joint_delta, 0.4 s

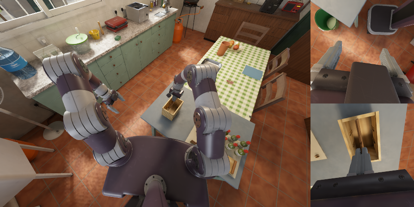R joints -12 46 16 82 0 35 43, 508 -96 237, 0 0 -100, 52 85 0, 3. L joints 33 22 29 100 24 48 -150, 361 301 306, -5 -40 -92, -99 14 0, 94. Torso joints 867. Base. Camera 12 9 948, 52 6 -85, 11 -99 0

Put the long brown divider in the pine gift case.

R501512502492499492500497 B500500500
